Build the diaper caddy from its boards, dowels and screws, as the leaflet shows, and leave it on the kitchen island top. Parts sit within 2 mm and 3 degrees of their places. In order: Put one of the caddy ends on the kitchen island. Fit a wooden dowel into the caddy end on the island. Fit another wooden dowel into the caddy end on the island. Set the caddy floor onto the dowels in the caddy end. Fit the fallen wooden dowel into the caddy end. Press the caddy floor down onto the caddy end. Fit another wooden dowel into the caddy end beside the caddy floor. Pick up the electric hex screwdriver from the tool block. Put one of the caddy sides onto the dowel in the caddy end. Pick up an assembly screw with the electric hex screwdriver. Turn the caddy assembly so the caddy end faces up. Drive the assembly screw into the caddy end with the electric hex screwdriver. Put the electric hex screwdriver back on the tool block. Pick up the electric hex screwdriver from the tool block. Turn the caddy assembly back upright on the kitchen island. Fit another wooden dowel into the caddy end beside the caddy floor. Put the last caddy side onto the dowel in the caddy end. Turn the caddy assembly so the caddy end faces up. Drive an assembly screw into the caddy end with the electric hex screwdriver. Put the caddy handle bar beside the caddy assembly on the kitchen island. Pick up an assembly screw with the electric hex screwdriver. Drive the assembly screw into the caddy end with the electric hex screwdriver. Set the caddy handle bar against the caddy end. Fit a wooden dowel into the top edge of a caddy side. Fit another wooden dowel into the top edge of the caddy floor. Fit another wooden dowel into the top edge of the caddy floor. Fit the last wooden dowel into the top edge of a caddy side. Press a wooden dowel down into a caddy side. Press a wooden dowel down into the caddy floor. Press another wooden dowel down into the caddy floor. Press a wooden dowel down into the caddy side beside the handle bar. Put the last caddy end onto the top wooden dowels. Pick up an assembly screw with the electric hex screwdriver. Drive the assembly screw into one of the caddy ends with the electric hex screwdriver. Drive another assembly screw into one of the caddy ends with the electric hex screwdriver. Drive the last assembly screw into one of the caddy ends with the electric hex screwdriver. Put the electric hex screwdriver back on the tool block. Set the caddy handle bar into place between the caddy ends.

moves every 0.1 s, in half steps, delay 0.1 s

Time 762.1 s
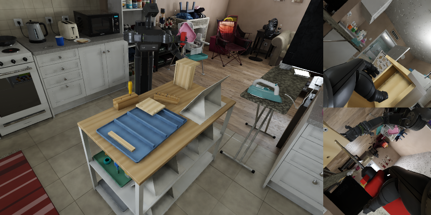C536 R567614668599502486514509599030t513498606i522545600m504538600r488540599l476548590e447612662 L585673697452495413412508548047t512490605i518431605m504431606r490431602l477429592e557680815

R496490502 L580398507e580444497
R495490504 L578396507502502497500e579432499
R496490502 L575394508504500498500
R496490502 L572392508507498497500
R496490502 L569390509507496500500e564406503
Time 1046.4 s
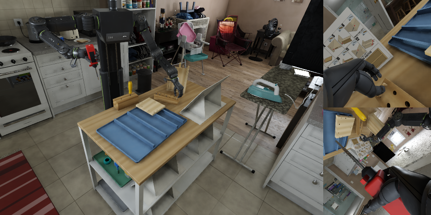C536 R418607504570502429571500570030t512499606i522545600m504538600r488539599l476548590e314580560 L551697567500600500426500567020t513477605i520444605m505444605r492466556l482467550e501641651

L499520504
L499512502
L501506503
L501502503
hold
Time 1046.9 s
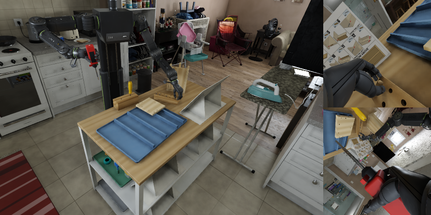C536 R418607504570502429571500570030t512499606i522545600m504538600r488539599l476548590e314580560 L551701567500600500426500567020t513477605i520444605m505444605r492466556l482467550e501641650

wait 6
Lt500494500i500505500m500505500
hold
Li500506500m500505500
Lt500494500i500506500m500505500
Lt500495500i500506500m500505500
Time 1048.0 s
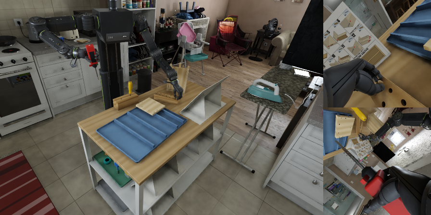C536 R418607504570502429571500570030t512499606i522545600m504538600r488539599l476548590e314580560 L551701568500600500426500567010t513472605i520450606m505449605r492466556l482467550e501641650

Lt500494500i500506500m500505500
Lt500494500i500506500m500506500
Lt500498499m500506499
Lt500493497i499503498m500502498r500500499
Lt501491496r500500497l500500498
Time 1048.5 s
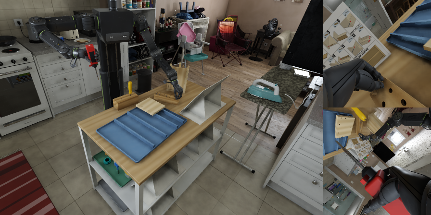C536 R418607504570502429571500570030t512499606i522545600m504538600r488539599l476548590e314580560 L551701568500600500426500567000t513468606i521456606m505455606r492466556l482467550e501641650

Li499503498m500503498l501500498
Lt501492498i499504499
Lt500492498r500500498l501500498
hold
hold
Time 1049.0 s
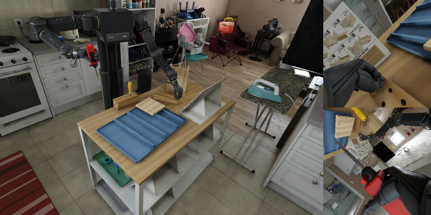C536 R418607504570502429571500570030t512499606i522545600m504538600r488539599l476548590e314580560 L551701568500600500426500567000t513467605i520456606m505455605r492466552l483467547e501641650

Lr500499498l500499499
L501498503
L499496504
L499492504
L498488503
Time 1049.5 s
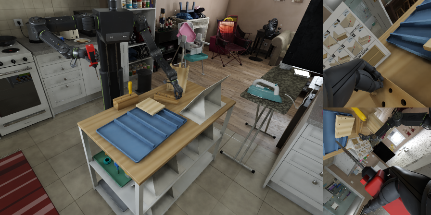C536 R418607504570502429571500570030t512499606i522545600m504538600r488539599l476548590e314580560 L551701568500600500426500567000t513467605i520456606m505455606r492465550l482466546e501641650

L499484502
L501480503
L501478503
L501476503
L499478504
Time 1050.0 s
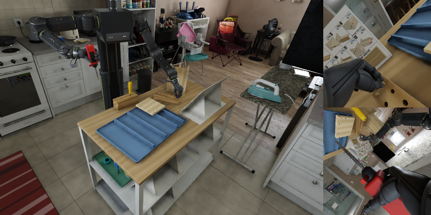C536 R418607504570502429571500570030t512499606i522545600m504538600r488539599l476548590e314580560 L550697568500600500426500567000t513467605i520456606m505454606r492465550l482466546e501641651

L501478503
hold
L501492503
hold
hold
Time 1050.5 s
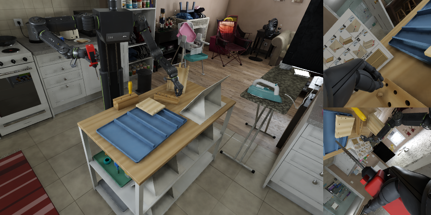C536 R418607504570502429571500570030t512499606i522545600m504538600r488539599l476548590e314580560 L550694568500600500426500567000t513467605i520456606m505454606r492465550l482466546e502641652

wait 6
L499476509499502502500
L499454519499506502500
L503430546496516502500
L502422572493526503500
L499414589490534500500
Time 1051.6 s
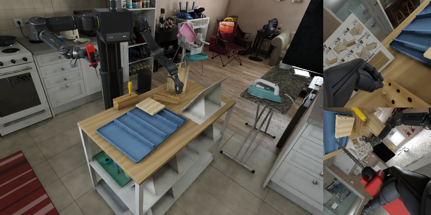C536 R418607503570502429571500570030t512499606i522545600m504538600r488539599l476548590e314580560 L551686572499600499430501571000t513466605i520456606m505454606r492465550l482466546e505640661

L496412597490540498500
L492410596491542496500
L490410595492540494500
L487412596493538495500
L488416599495534497500
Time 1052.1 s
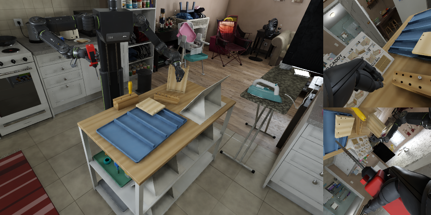C536 R419607504570501429571500570030t512499606i522545600m504538600r488539599l476548590e314580560 L550668591502600492452508587000t513466605i520456606m505454606r492465550l482466546e513631688

L487416600499532497500
L487418600501532498500
L485416599504534498500
L481418594505536496500e491426579
L479434583505538493500
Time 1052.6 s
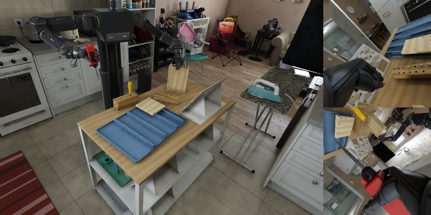C536 R419607504570501429571500570030t512499606i522545600m504538600r488539599l476548590e314580559 L547650612503600491475510596000t513466605i520456606m505454606r492465550l482466546e515612710

L478458570505538493500
L484494547503528495500
L492520526
L498532510
L499528504
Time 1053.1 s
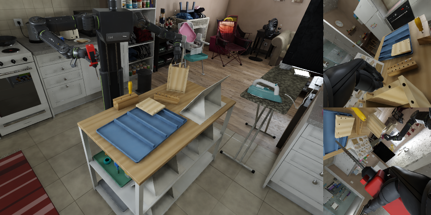C536 R418607504570502429571500570030t512499606i522545600m504538600r488539599l476548590e314580559 L544646623505600492495508600000t513466605i520456606m505454606r492465550l482466546e510611716

hold
hold
hold
hold
hold
hold
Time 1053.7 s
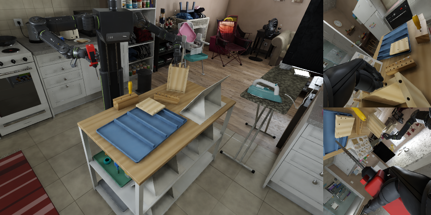C536 R419607504570502429571500570030t512499606i522545600m504538600r488539599l476548590e314580559 L544648623505600492495508600000t513466605i520456606m505454606r492465550l482466546e510612716

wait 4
L497502501
L497504501
L497504501
hold
L499502502
hold
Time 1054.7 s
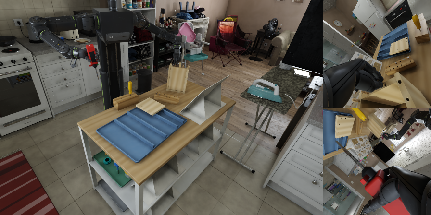C536 R419607504570502429571500570030t512499606i522545600m504538600r488539599l476548590e314580559 L544649623504600492495508600000t513466605i520456606m505454606r492465550l482466546e510612716

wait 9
L498500503
L498502503
L498504503
hold
hold
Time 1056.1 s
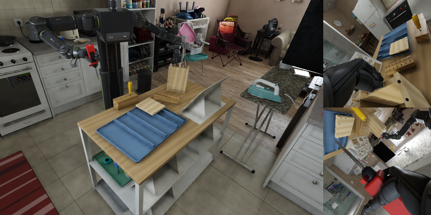C536 R419607504570502429571500570030t512499606i522545600m504538600r488539599l476548590e314580559 L543650623505600492495508600000t513466605i520456606m505454606r492465550l482466546e509612716

hold
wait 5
L499502502
L499504502
L501508503
L498508503
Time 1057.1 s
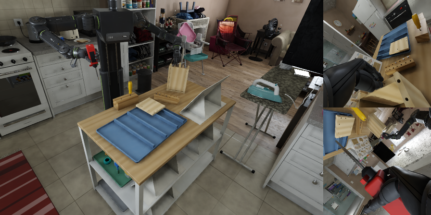C536 R419607504570502429571500570030t512499606i522545600m504538600r488539599l476548590e314580559 L544651623505600492495508600000t512466605i520457606m505455606r492465550l482466546e509613716

hold
hold
L499504502
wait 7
L499500502
hold
hold
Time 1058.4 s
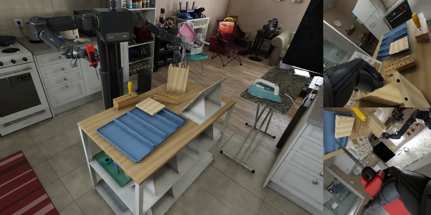C536 R419607504570502429571500570030t512499606i522545600m504538600r488539599l476548590e314580559 L544651623505600492495508600000t512466605i520457605m505455605r492465550l482466546e510613716

hold
L499500502
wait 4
Lt501494498i499502499m500502499
Lt501501499i500496500m500497499r500500502l500500501
Lt500508500i500490500m500492500r500501504l500501503
Lt500510500i501487500m500491500
Lt500511500i500489500m500491500r500501504l500501503
Lt500506500i500495500m500496500r500500502
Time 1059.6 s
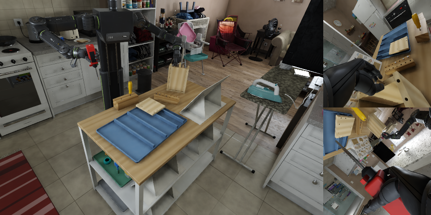C536 R419607504570502429571500570030t512499606i522545600m504538600r488539599l476548590e314580559 L544651623505600493495508600017t512475605i521445605m505446605r492466554l482467549e510613716

Lt500502500
hold
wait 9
L498474503
L501454498499498502500
L509444472495488507500
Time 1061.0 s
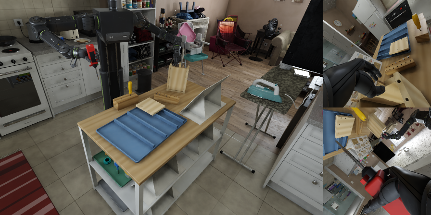C536 R419607504570502429571500570030t512499606i522545600m504538600r488539599l476548590e314580559 L544648623504600492495508600021t513477605i520444605m505444605r492466555l482468550e510612716

L521458444493474514500
L536502423490458515500
L548548417491448513500
L543582413494446505500e515562423
L530596411496450502500e492598407
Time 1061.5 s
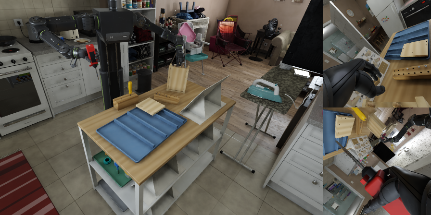C536 R419607504570502428572500570030t512499606i522545600m504538600r488539599l476548590e314580559 L551650608498599488466510594021t512477605i520444605m505444605r492466555l482468550e518612705

L508598404498456499500
L490596398503460499500
L477594396506466502500
L468596398509470504500
L472604410512472508500
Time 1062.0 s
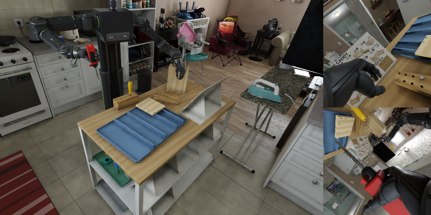C536 R419607504570502428572500570030t512499606i522545600m504538600r488539599l476548590e314580560 L550671587499600491441507580021t512477605i520444605m505444605r492466555l482468550e512633681

L482610424513474509500
L504602452513476506500
L524584473510478500500
L530554484507484493500
L526530487504488491500
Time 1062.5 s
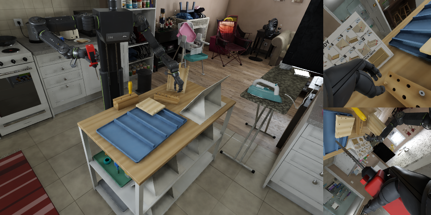C536 R418607503570502429572500570030t512499606i522545600m504538600r488539599l476548590e314580560 L551691576496600499428498569021t512477605i520444605m505444605r492466555l482468550e506640662

L516514491501494491500
L508504496
hold
hold
hold
hold
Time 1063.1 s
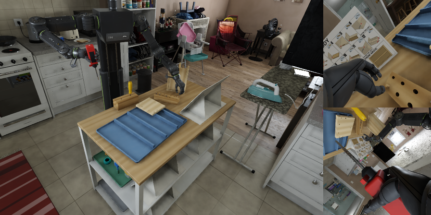C536 R418607504570502429571500570030t512499606i522545600m504538600r488539599l476548590e314580560 L554692574500600499426501567021t512477605i520444605m505444605r492466555l482468550e505640659

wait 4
L498506503
L498516503
L496528502502500501500
L498534503
L498532503
L498528503
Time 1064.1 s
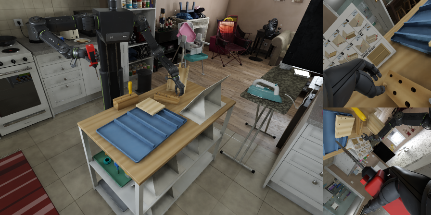C536 R418607504570502429571500570030t512499606i522545600m504538600r488539599l476548590e314580560 L553697574500600500426500567021t512477605i520444605m505444605r492466555l482468550e504640657

L499526504
L502518504
hold
hold
hold
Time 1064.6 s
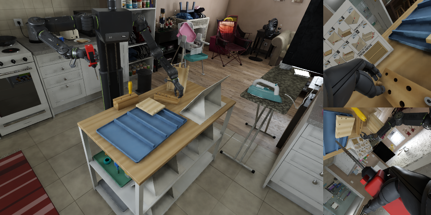C536 R418607503570501429572500570030t512499606i522545600m504538600r488539599l476548590e314580559 L552700574500600500426500567021t512477605i520444605m505444605r492466555l482468550e503641656

hold
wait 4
L508504510
L509504511
L509504511
hold
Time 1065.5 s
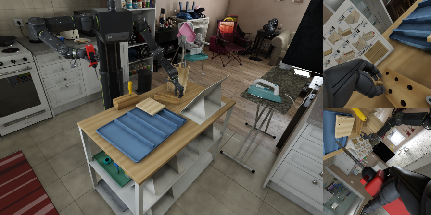C536 R418607503570501429571500570030t512499606i522545600m504538600r488539599l476548590e314580559 L553700574500600500426500567021t512477605i520444605m505444605r492466555l482468550e504640656

hold
hold
Lt500496500i500503500m500503500
Lt500494500i500505500m500505500
Li500505500
Lt500495500i500505500m500505500
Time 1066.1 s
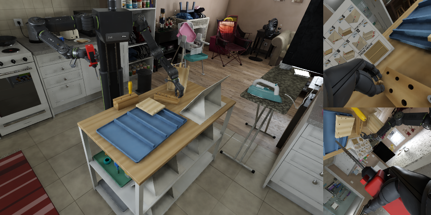C536 R418607503570501429571500570030t512499606i522545600m504538600r488539599l476548590e314580559 L553701575500600500426500567012t513472605i520448605m505448605r492466555l482468550e504640657

Lt500495500i500505500m500505500
Lt500495500i500505500m500505500
Lt500495500i500506500m500505500
Lt500495500i500506500m500505500
Lt500497499i499502499m500501499
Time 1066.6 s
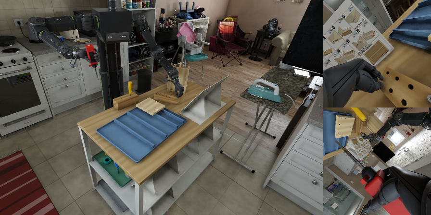C536 R418607503570501429571500570030t512499606i522545600m504538600r488539599l476548590e314580559 L553701575500600500426500567001t512468605i521454606m505455606r492466555l482468550e504641657

Lt501493497i498503498m500502498r500500499l500499499
Li498503498r500500497l501500498
Lt501490497i499505498m500505499
Lt501492498i500503498m500504499l500500498
Lr500500498
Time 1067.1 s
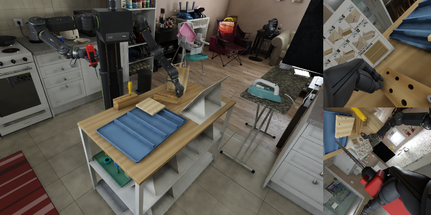C536 R418607503570501429571500570030t512499606i522545600m504538600r488539599l476548590e314580559 L553701575500600500426500567000t511468605i520457606m506456605r492466553l483467548e504641657

hold
Lr500499498l500499499
hold
hold
hold
L501500506
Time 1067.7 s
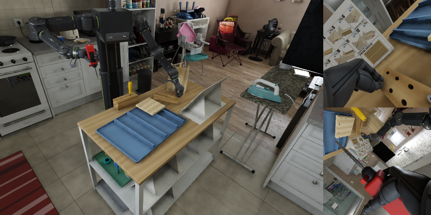C536 R418607503570501429571500570030t512499606i522545600m504538600r488539599l476548590e314580559 L553701575500600500426500567000t511468605i520457606m506456605r492465551l482466546e504641657

L501496506
L501490506i499502499
L501484506
L501480506
L499478504t502491498
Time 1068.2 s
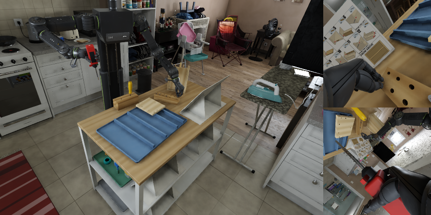C536 R419607504570502429571500570030t512499606i522545600m504538600r488539599l476548590e314580560 L553699575500600500426500567000t511468605i520458606m506456605r492465551l482466546e504641658

L501478503
L499478502
L501478503
Li499502499l500500499
L501492503
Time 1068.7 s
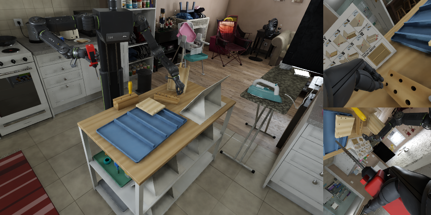C536 R418607504570502429571500570030t512499606i522545600m504538600r488539599l476548590e314580560 L553694575500600500426500567000t511468605i520458606m506456605r492465551l482466546e505640659

Lt502490497
Lr499500499
hold
hold
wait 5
L501474503
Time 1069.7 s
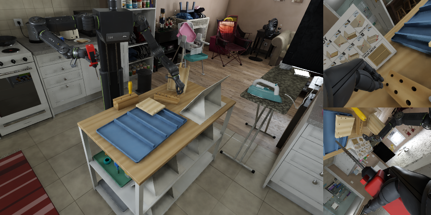C536 R418607504570502429571500570030t512499606i522545600m504538600r488539599l476548590e314580560 L553694575500600500426500567000t511468605i520458606m506456605r491465550l482466545e505640659

L501446503
L501412503
L501388503
L501374503
L501368503
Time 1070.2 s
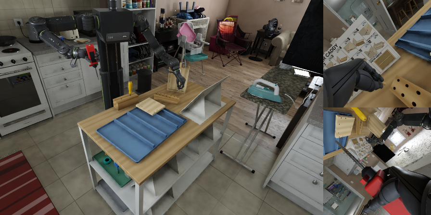C536 R418607504570502429571500570030t512499606i522545600m504538600r488539599l476548590e314580560 L554676575500600500426500567000t511468605i520458606m506456605r491465550l482466545e508638661

L499366502e539464496
L498368506499502502500e557448503
L492376519498510503500e570430532
L484392540495522504500e567426561
L476422576493536503500e548436603
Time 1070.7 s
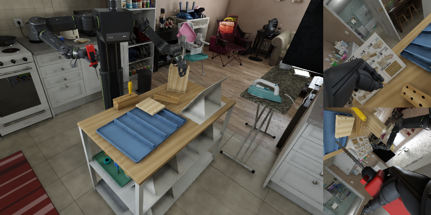C536 R418607503570502429571500570030t512499606i522545600m504538600r488539599l476548590e314580560 L553650577500600498429501571000t511468605i520458606m506455605r491465550l482466545e520627666

L470448606492546502500
L465466624491550499500
L462472629493550495500
L457480629498548496500
L452484625501548498500e473410637
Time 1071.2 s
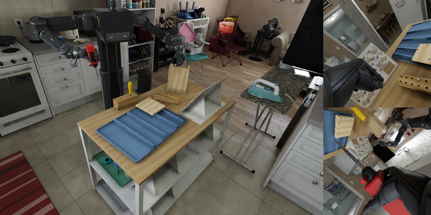C536 R419607504570501429571500570030t512499606i522545600m504538600r488539599l476548590e314580560 L546641601501600493457507590000t511467605i520458606m506456605r491465550l482466545e522611699

L449486620504548501500e451454612
L448488617507548500500
L455498607508544496500
L463514591508538491500
L478530560506526492500
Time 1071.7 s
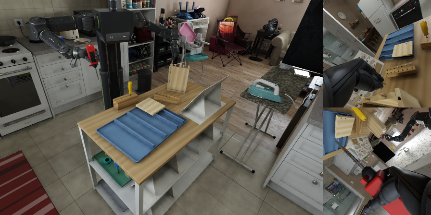C536 R418607504570502429571500570030t512499606i522545600m504538600r488539599l476548590e314580559 L536640625502600496488504599000t511467605i520457606m506455605r491465550l482466545e509610718

L487542533
L496540512503506499500
L499530504
L501516503
hold
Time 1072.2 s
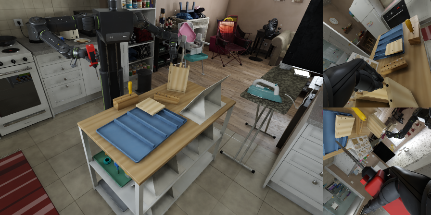C536 R419607504570502429571500570030t512499606i522545600m504538600r488539599l476548590e314580559 L535647628504600498495503600000t511467605i520457606m506455605r491465550l482466545e505612720

hold
hold
hold
hold
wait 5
L498504503
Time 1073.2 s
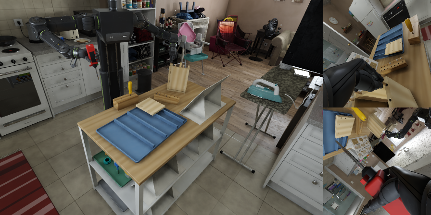C536 R419607504570502429571500570030t512499606i522545600m504538600r488539599l476548590e314580559 L535647628504600498495502600000t511467605i520457606m506455605r491465550l482466545e505612720

L498508503
hold
L499504504
hold
hold
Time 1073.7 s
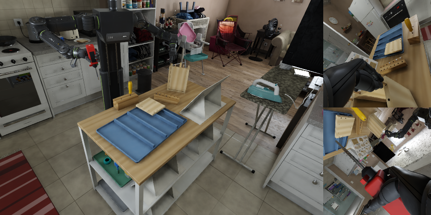C536 R419607504570502429571500570030t512499606i522545600m504538600r488539599l476548590e314580559 L535649629504600498495502600000t511467605i520457606m506455605r491465550l482466545e504613720

L499500502
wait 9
L499502502
hold
L501504503
hold
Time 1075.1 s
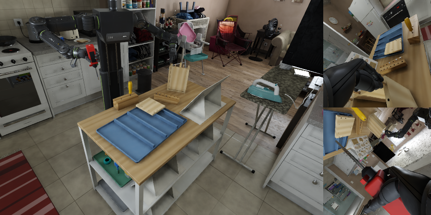C536 R419607504570502429571500570030t512499606i522545600m504538600r488539599l476548590e314580559 L535649629504600498495502600000t511467605i520457606m506455605r491465550l482466545e504613720

hold
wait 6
L499502502
L499506502
L498508503
L498508503
